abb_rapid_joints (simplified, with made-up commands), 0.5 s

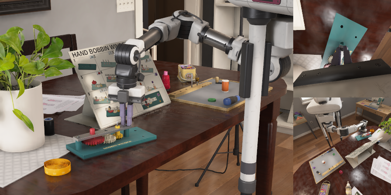R joints -33 110 -97 101 -73 80 168, 304 510 69, 2 2 -100, -61 -79 -3, 10. Torso joints 659. Base. Camera -1139 999 583, 90 -35 -27, -37 -93 -1
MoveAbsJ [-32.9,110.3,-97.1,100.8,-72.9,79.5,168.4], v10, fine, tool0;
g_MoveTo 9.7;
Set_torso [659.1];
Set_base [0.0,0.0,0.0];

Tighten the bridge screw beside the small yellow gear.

MoveAbsJ [-33.0,109.9,-96.7,100.6,-73.3,80.4,162.0], v10, fine, tool0;
g_MoveTo 24.7;
Set_base [-0.1,0.0,0.0];
